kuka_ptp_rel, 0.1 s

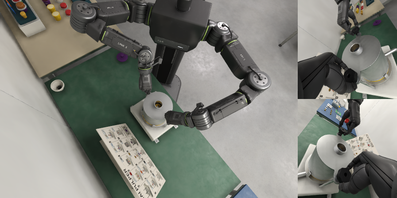R joints 118 37 -116 137 60 -61 87, 408 -49 1027, 0 0 -100, 91 40 0, 20, tips 10 15 104, 12 59 105, 5 37 52, -8 36 48, -18 35 43. L joints 97 43 -98 90 124 -62 -53, 524 112 1029, 0 0 -100, 2 100 0, 21, tips 13 -16 105, 13 -61 105, 5 -38 53, -8 -35 48, -18 -35 43. Torso joints 736. Base. Camera 775 11 1844, -36 -4 -93, -30 95 7

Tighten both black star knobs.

R: PTP_REL {A1 -0.02, A2 0.83, A3 -0.20, A4 -0.16, A5 0.29, A6 1.94, A7 -3.17}
R: GRIP(20.8)
R: SET_thumb({thumb_x 1.0, thumb_y -1.2, thumb_z 0.0})
R: SET_index({index_x -0.4, index_y 1.2, index_z -0.1})
L: PTP_REL {A1 0.48, A2 0.65, A3 -0.58, A4 1.37, A5 -1.17, A6 1.77, A7 3.18}
L: GRIP(21.2)
L: SET_index({index_x -0.5, index_y -1.2, index_z -0.1})
